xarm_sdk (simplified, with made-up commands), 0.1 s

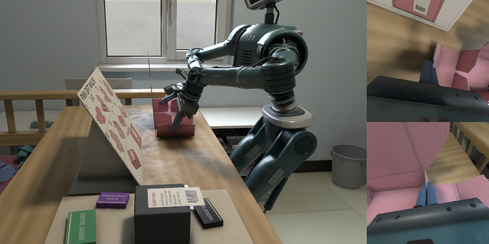R 452 -128 58, 88 9 -47, 10 -99 0, 2. L 430 233 58, 38 -19 -91, -1 -98 20, 0. Base. Camera 543 1409 458, -12 -94 -31, -99 12 2
right.set_servo_cartesian([451.6, -128.1, 58.2, -179.5, -61.8, 5.5])
right.set_gripper_position(16)
left.set_servo_cartesian([429.8, 232.8, 57.7, 167.3, -21.8, 4.4])
left.set_gripper_position(0)
base.move(0.0, 0.0, 0.0)

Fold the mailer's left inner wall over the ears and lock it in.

right.set_servo_cartesian([453.2, -128.5, 44.6, -180.3, -60.1, 6.3])
right.set_gripper_position(0)
left.set_servo_cartesian([430.5, 215.1, 78.3, 161.6, -23.6, 7.1])
base.move(-0.1, 0.0, 0.0)
